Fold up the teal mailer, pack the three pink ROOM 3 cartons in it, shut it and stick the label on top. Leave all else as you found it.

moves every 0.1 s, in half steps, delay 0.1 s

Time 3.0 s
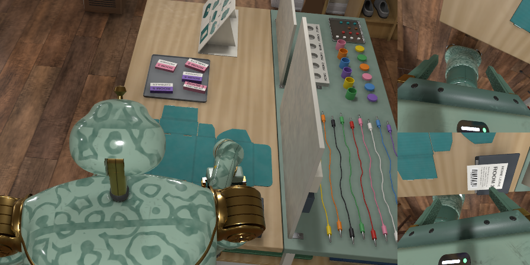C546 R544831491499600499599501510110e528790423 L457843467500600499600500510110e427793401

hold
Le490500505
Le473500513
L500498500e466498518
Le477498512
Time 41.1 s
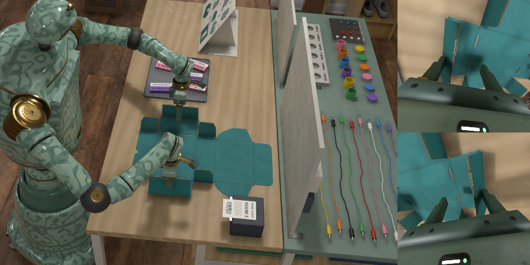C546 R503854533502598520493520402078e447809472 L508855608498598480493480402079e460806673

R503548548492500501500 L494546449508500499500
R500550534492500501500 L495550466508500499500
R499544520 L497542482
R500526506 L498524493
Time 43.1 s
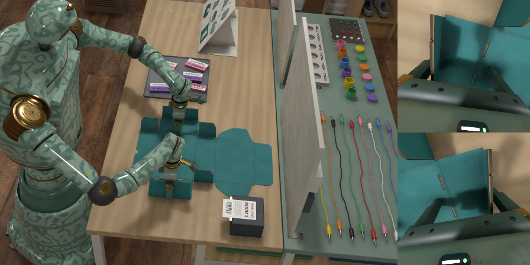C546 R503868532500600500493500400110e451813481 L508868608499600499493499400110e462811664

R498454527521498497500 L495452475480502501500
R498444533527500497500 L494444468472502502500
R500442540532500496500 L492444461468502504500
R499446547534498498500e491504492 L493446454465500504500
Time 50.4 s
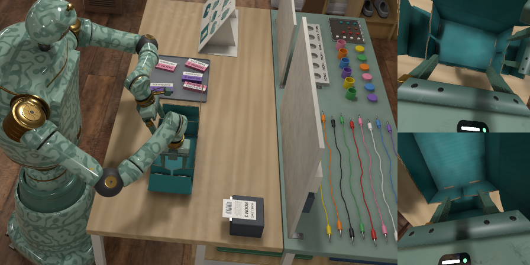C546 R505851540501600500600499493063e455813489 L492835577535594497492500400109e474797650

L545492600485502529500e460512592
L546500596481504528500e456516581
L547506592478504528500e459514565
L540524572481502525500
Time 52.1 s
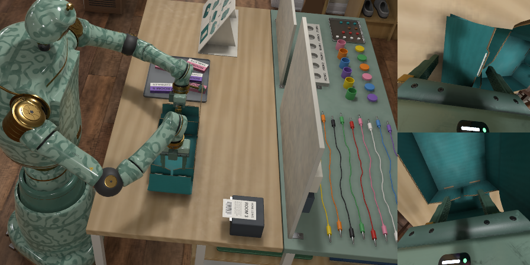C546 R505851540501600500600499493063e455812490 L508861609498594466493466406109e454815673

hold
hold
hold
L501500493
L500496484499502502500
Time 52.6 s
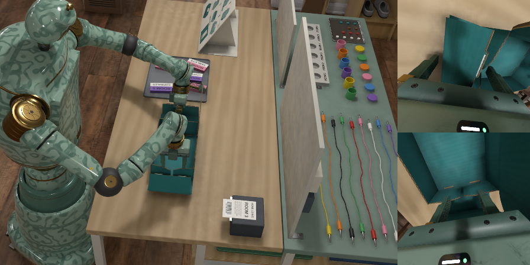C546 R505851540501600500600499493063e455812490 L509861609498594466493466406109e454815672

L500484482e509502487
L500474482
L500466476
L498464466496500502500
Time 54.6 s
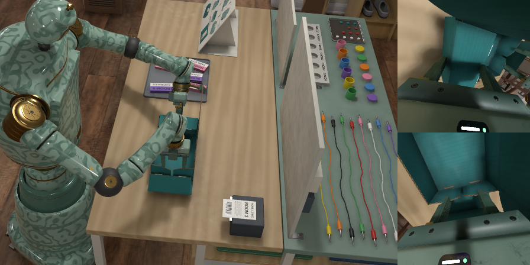C546 R505851540501600500600499493063e455812489 L508850594496587450493450414076e457815668

L501524498528500498493
L502526501537500497500
L502522501538500496496
L502524501535500496500
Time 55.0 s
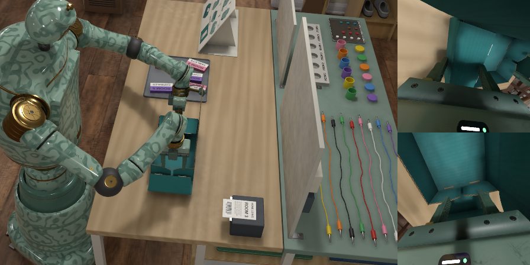C546 R505851540501600500600499493063e455813490 L508854594497595470492470405065e462811663

L502526504532500496493
L502528507527500497500
L502528510520500499489
L502528513516500500500
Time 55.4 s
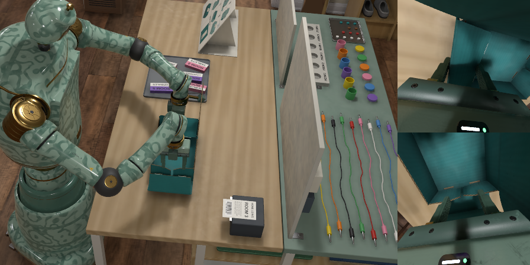C546 R505851540501600500600499493063e455813490 L508859595500600491492491401048e466810658

L502524515511500499488
L504518514507500498500e494512498
L502516513506500500489
L501510511
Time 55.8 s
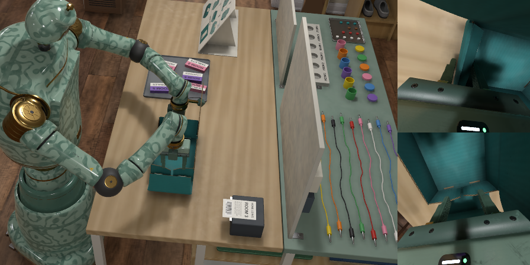C546 R505851540501600500600499493063e455813490 L508863598500600498492498400035e465811657

R500514497 L502504513503500500491
hold
L502500507
L502498507500500500491
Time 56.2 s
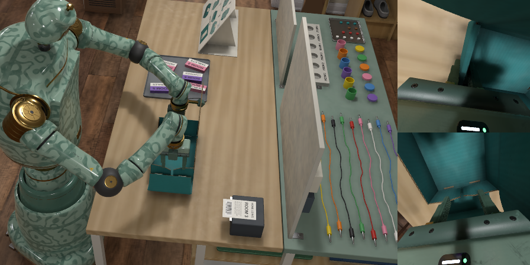C546 R505851540501600501600499493063e455813490 L508864599500600499492499400018e465811657

L502498507500500500491
L502500501500500500494
L502500501502500501495
L500500500500502500495
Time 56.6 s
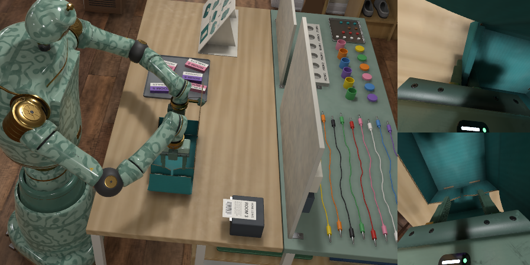C546 R505851540501600500600499493063e455813490 L508864600500600500492500400009e465811658

hold
hold
hold
L501498498499500502500
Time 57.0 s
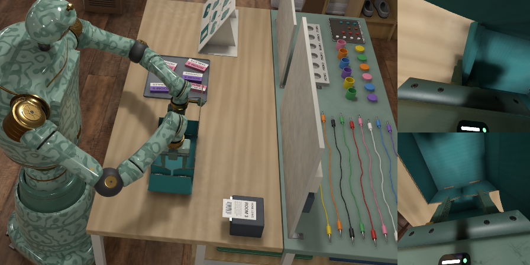C546 R505851540501600500600499493063e455813490 L508864600500600500492500400008e465811657

hold
hold
hold
R493478499500512503527
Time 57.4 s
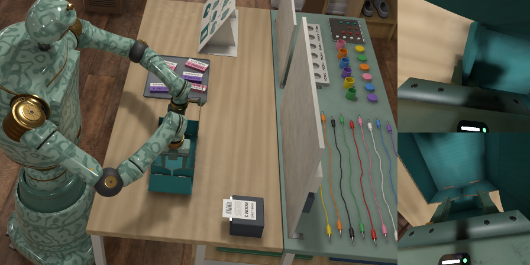C546 R505851540501600500600499493063e455813490 L508864600500600501492501400008e465811657

R489446498500530503500
R491430498500556500500
R493440496502578501520
R496454489506588505500e508452473
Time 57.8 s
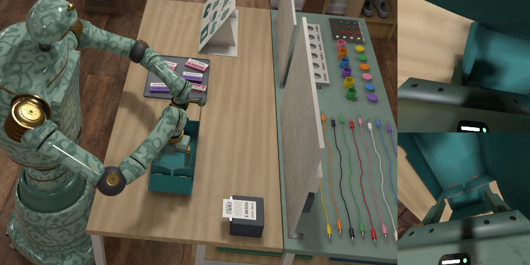C546 R503841540500600500593500464104e458801484 L509864600499600500492500400008e465811657

R497466482512588508500e496470468
R497474473518590507500
R495482466519588509500
R495494466521588510500
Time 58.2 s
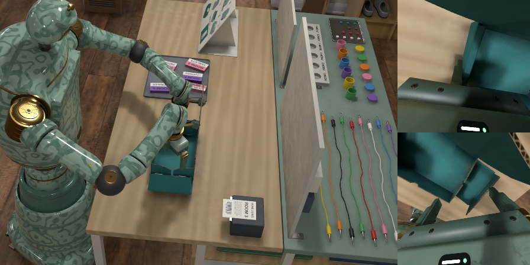C546 R503834535498599510551509415110e456796475 L509864600499600500492500400008e465811657

R497506470521584510500
R499524480518566507500e465526467
R498542490516546503500
R499568502514522502500
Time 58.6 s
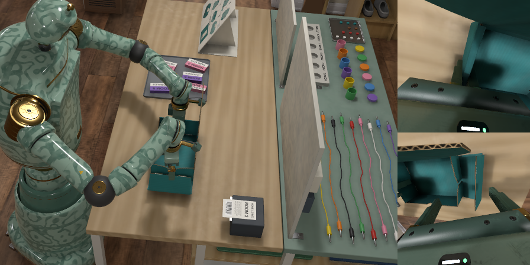C546 R502837530501597524498524403110e449800468 L509864600499600500492500400008e465811657

R501590508513506501500
R501604511511500499500
R499602513510500498500
R499564507
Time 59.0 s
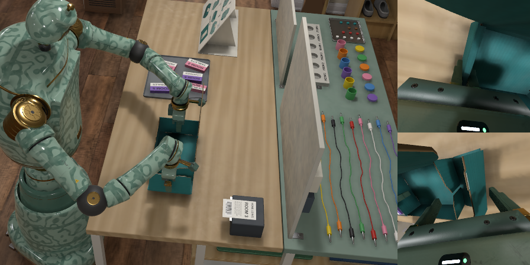C546 R502857531502594533492533406110e443813470 L509864600500600500492500400008e465811657

R499522502
hold
R499500502
hold
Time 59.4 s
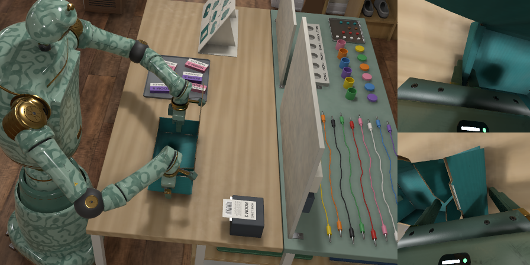C546 R502862532503594534492534406110e442814470 L509864600499600500492500400008e465811657

hold
L497498500
L496498502
hold
hold
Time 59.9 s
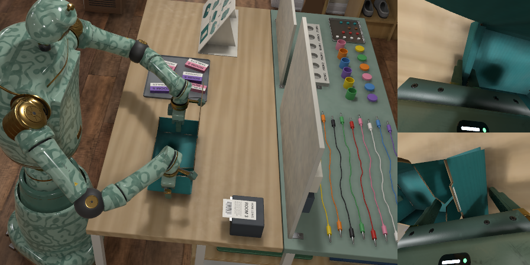C546 R502862532503594534492534406110e442814471 L508864600499600500492500400008e465811658

hold
R501496508
R502490515500498500500
R501482517
R501472517
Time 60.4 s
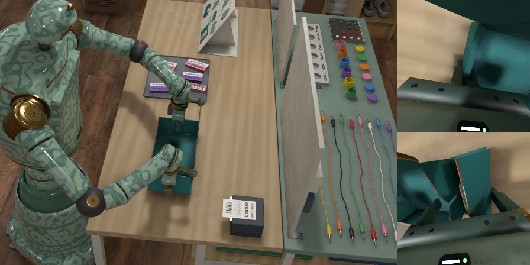C546 R503861534502594534493534406110e443814472 L508864600499600500492500400008e465811658

R500464524503500500500
R501458535506500500500
R502458547511500499500
R502464547514500499500
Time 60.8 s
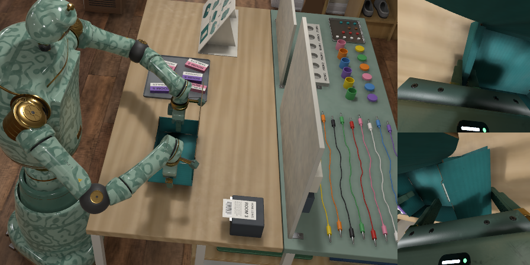C546 R503854539503593536493536407110e446811473 L508864600500600500492500400008e465811658

R501470541517500499500e504510514
R503476537518500497500
R502486531518500497500
R502492525515500498500
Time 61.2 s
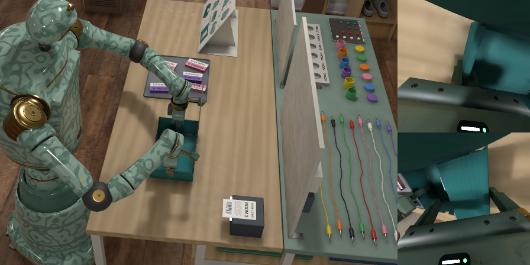C546 R504848548504588547493547412110e448812476 L508864600500600500492500400008e465811658

R498502509
R498508493503500500482
R498510485500500500500
R498510485497500500500
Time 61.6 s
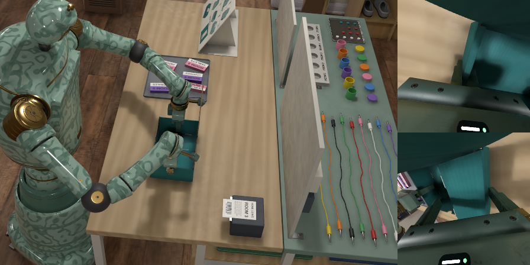C546 R504849548504586551493551414092e446814475 L508864600499600500492500400008e465811658

R498506490
hold
hold
R499498502500500500484
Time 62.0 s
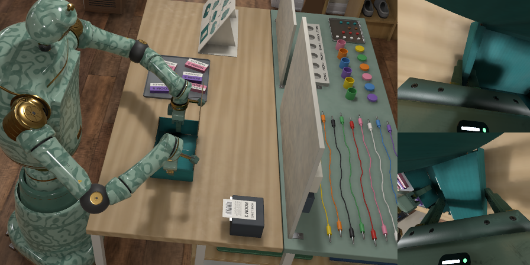C546 R504849547504587550493550414092e446814475 L508864600499600500492500400008e465811658

hold
R499498502
hold
R500506500493500502500
